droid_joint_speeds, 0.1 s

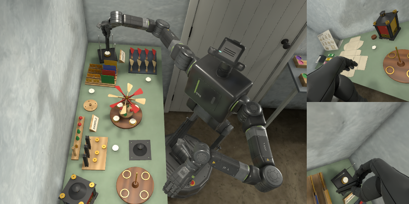R joints 114 114 -89 95 45 -102 67, 156 -753 315, 0 1 -100, -16 -99 -1, 13, tips 15 33 124, 24 61 125, 6 60 125, -10 43 56, -22 42 51. L joints 86 53 -78 116 59 -81 62, 484 203 287, 0 0 -100, -100 0 0, 96, tips 15 12 123, 21 -106 124, 4 -106 125, -13 -107 122, -28 -104 102. Torso joints 362. Base. Camera 933 369 1521, -45 -37 -81, -74 67 10

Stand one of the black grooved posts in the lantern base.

[-0.08, 0.03, 0.31, -0.59, -0.18, 0.16, -0.28, 1.00, 0.000, 0.000, 0.000, 0.000, 0.000, 0.000, 0.000, 0.000, 0.000, 0.000, 0.000, 0.000, 0.000, 0.000, 0.000, 0.00, 0.00, 0.00, 0.00, 0.00, 0.00, 0.00, 0.00, 0.000, 0.000, 0.000, 0.000, 0.000, 0.000, 0.000, 0.000, 0.000, 0.000, 0.000, 0.000, 0.000, 0.000, 0.000, 0.000, 0.000, 0.000, 0.00]
